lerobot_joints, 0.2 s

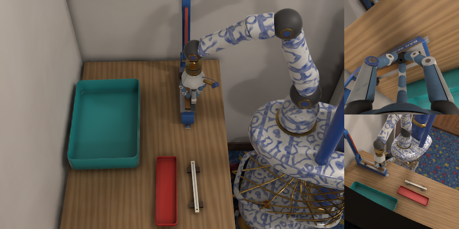R joints -8 16 2 109 0 55 -41, 466 75 89, 0 0 -100, 63 78 0, 18, tips 0 -18 147, 15 7 147, -13 10 147. Torso joints 399. Camera 159 1132 1448, 21 -56 -80, -94 -33 -2
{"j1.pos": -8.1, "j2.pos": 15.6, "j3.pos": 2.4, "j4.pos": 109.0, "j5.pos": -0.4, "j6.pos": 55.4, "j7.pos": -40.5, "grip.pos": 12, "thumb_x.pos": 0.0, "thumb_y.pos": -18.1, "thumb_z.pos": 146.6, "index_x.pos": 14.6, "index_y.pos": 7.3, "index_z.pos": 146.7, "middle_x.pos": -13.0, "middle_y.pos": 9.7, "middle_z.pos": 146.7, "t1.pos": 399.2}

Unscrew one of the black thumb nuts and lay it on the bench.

{"j1.pos": -3.7, "j2.pos": 15.5, "j3.pos": 7.0, "j4.pos": 108.8, "j5.pos": -1.8, "j6.pos": 55.3, "j7.pos": -69.2, "grip.pos": 2, "thumb_x.pos": 0.0, "thumb_y.pos": -2.2, "thumb_z.pos": 138.8, "index_x.pos": -5.4, "index_y.pos": -2.1, "index_z.pos": 135.0, "middle_x.pos": 2.3, "middle_y.pos": -4.5, "middle_z.pos": 135.7, "t1.pos": 399.4}
